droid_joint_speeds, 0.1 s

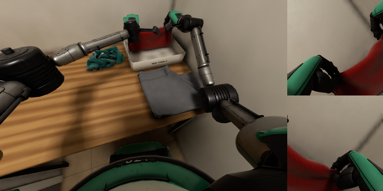R joints 56 14 -9 68 28 -39 -9, 795 -235 145, 59 10 -80, 79 12 59, 2, tips 15 44 121, 22 61 126, 4 62 127, -13 52 122, -27 54 109. L joints 88 9 -85 64 6 -54 80, 760 -38 146, 60 -2 -80, -80 4 -60, 1, tips 17 -44 122, 22 -62 127, 5 -59 126, -13 -51 121, -27 -54 109. Torso joints 201. Base. Head -7 49. Camera 151 -9 432, 51 -8 -86, -12 -99 2

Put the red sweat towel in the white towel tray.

[0.05, -0.04, -0.03, -0.20, 0.03, 0.14, -0.07, 1.00, 0.000, 0.000, 0.000, 0.000, 0.000, 0.000, 0.000, 0.000, 0.000, 0.000, 0.000, 0.000, 0.000, 0.000, 0.000, -0.06, -0.05, 0.00, -0.16, -0.07, 0.11, 0.04, 1.00, 0.000, 0.000, 0.000, 0.000, 0.000, 0.000, 0.000, 0.000, 0.000, 0.000, 0.000, 0.000, 0.000, 0.000, 0.000, 0.000, 0.000, 0.000, 0.00, 0.00, 0.00]
